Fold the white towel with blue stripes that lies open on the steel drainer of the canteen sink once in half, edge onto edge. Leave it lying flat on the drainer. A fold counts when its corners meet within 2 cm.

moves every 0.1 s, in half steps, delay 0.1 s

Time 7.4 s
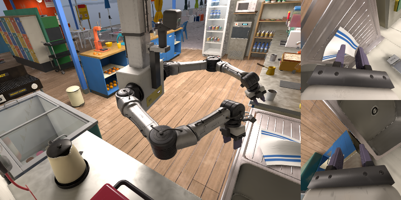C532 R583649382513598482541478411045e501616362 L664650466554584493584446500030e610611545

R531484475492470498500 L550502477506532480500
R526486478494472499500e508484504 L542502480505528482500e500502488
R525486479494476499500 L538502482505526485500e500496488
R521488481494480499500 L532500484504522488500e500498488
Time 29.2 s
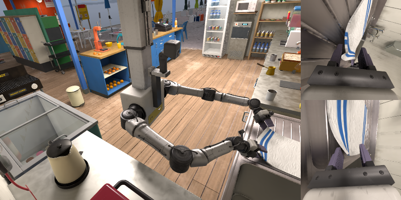C532 R641693403590544500544411489045e522665379 L680693450514545412507411456045e608674539

hold
hold
hold
hold
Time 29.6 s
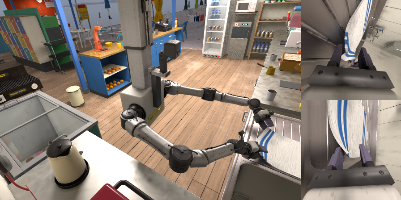C532 R641693403590543507543411488045e521663378 L680693450514545412507411456045e608674539

R500500500500500500460 L500500500500500500460
R500500500500500500460 L500500500500500500460
R500502500500500500460 L500500500500500500460
hold
R500500500500500500462 L500500500500500500460
hold
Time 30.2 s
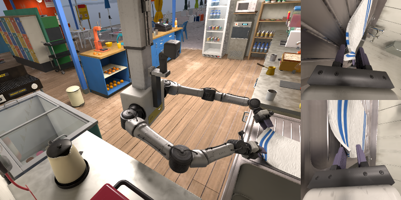C532 R641693403590543507543411488025e521663378 L680693450514545412507411456027e608674539

hold
hold
hold
hold
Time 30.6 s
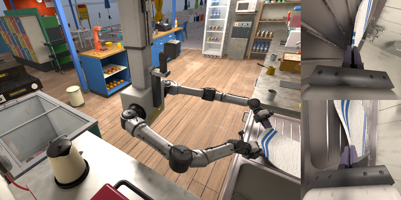C532 R641693403590543507543411488003e521663378 L680693450514545412507411456004e608674539

hold
hold
hold
hold
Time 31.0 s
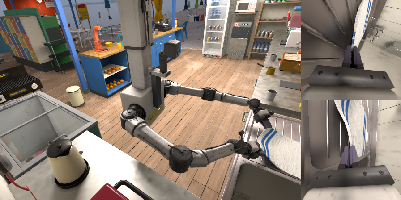C532 R641693403590543507543411488003e521663378 L680693450514545412507411456004e608674539

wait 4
R500498500 L500498500
R497488502499502506500 L497488507504494502500
R492474505499504510500 L494472516509488506500
R485450510499508517500e502440496 L488452529513480513500
R482434512500510522500e504426499 L484440537515474519500e510444566
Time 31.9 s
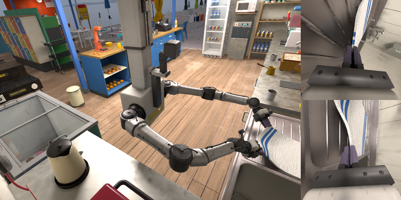C532 R640691404589546506546412488003e521660378 L680690452517548414511412454004e608672542

R478422514502510525500 L481430541514474522500
R478424517505508523500 L481426541514476522500
R478424517510506519500 L483428535512482526500
R478424517514506515500 L482426531509486525500
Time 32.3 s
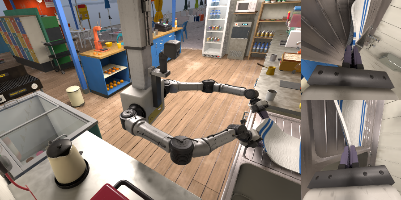C532 R636676407581559501558420483003e522646378 L676677460524559423530420449004e609661554

R475424516520508513500 L484424527507490524500
R475422516522510512500e491454501 L484420527505490523500e503448508
R477420515522512512500e493452504 L484420523505490523500e498446501
R479418516521512510500e496454508 L484418520506490520500
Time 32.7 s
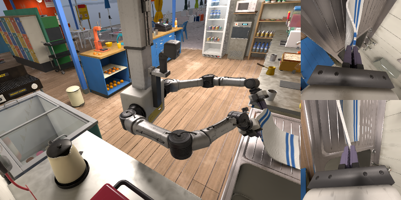C532 R631661410575566504564429470003e521637378 L673661466519566428548429448004e610651557

R481418515520510508500 L484416515504492521500
R483414514518508505500 L483414514503492519500
R486416512515508505500 L485416510501492516500
R491422508512506504500 L488422508502494513500
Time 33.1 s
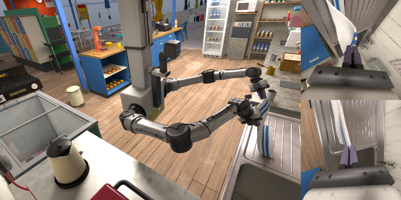C532 R627643413571570508566438456003e520628380 L669644469514571431561439450004e609641556

R498434504508502504500 L497436502
R502456499 L502456499501498504500
L502480499
L500496500
